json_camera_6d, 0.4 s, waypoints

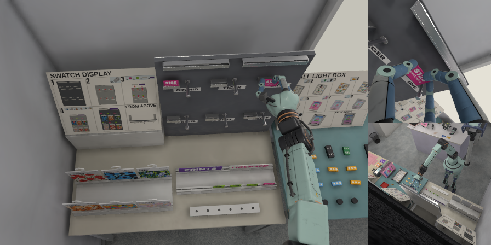R 293 -144 1004, -7 -81 58, 90 -31 -32, 36, tips 0 -37 147, -6 -3 134, -29 17 146. Base. Camera 1425, 0 -41 -91
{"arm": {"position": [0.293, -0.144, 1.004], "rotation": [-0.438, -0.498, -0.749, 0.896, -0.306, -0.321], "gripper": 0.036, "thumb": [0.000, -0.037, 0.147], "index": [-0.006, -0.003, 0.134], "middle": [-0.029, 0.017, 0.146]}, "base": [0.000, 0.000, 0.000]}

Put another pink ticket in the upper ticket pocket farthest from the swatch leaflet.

{"arm": {"position": [0.291, -0.167, 1.017], "rotation": [-0.435, -0.494, -0.753, 0.898, -0.303, -0.320], "gripper": 0.021, "thumb": [0.000, -0.033, 0.146], "index": [-0.005, -0.003, 0.134], "middle": [-0.025, 0.013, 0.145]}, "base": [-0.001, 0.000, 0.000]}
